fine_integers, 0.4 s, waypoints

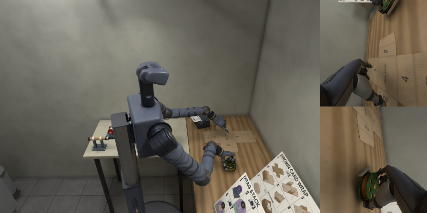R 568 -45 26, 20 -49 -85, 93 37 1, 49, tips 15 2 125, 16 89 126, 6 44 65, -9 41 58, -21 40 53. L 672 288 82, 46 26 -85, -48 88 1, 72, tips 15 12 123, 15 -106 124, 6 -43 75, -10 -41 67, -22 -39 60. Base. Camera -97 -982 1192, 18 83 -52, 97 -25 -6
56846,-4549,2597,14905,21797,-4197,4937,1520,196,12505,1574,8911,12581,647,4356,6517,-943,4100,5762,-2127,4035,5251,67172,28823,8171,-6415,25152,1991,7172,1514,1231,12298,1528,-10558,12374,641,-4324,7467,-971,-4050,6651,-2160,-3909,6011,0,0,0

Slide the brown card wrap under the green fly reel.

56949,-4584,6620,14907,21799,-4213,3492,1588,2219,12528,1642,7041,12581,646,4496,6299,-1043,4192,5580,-2108,4072,5138,71425,30391,2793,-6431,25141,2006,7130,1501,1195,12310,1556,-10567,12420,644,-4323,7457,-968,-4052,6708,-2122,-3911,6037,-13,0,-6
